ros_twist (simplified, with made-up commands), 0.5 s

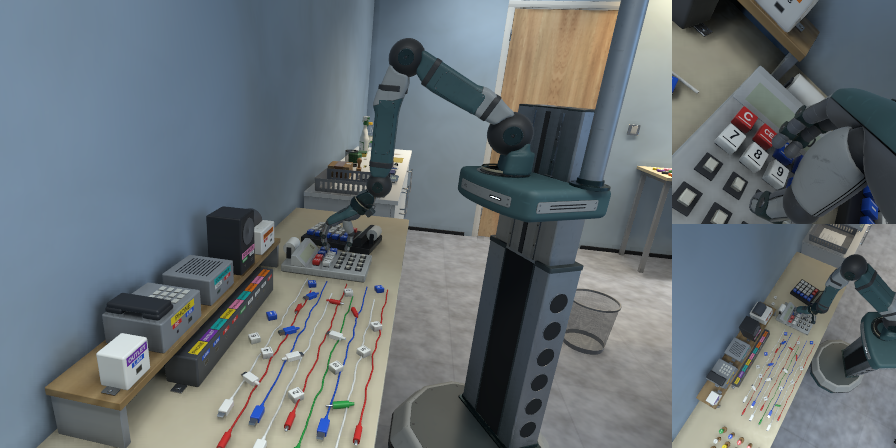R 458 -215 877, 1 0 -100, 86 -51 0, 47, tips 15 16 124, 24 77 126, 6 79 126. Base. Camera 846 963 1373, -29 -90 -32, -96 29 5

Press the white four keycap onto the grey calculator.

twist: {linear: {x: 0.152, y: 0.224, z: -0.001}, angular: {x: 0.03, y: -0.03, z: 0.53}}
gripper: {position: 0.048}
thumb: {thumb_x: 0.000, thumb_y: 0.000, thumb_z: 0.000}
index: {index_x: 0.000, index_y: 0.000, index_z: 0.000}
middle: {middle_x: 0.000, middle_y: 0.000, middle_z: 0.000}
cmd_vel: {linear: {x: 0.000, y: 0.000}, angular: {z: 0.000}}
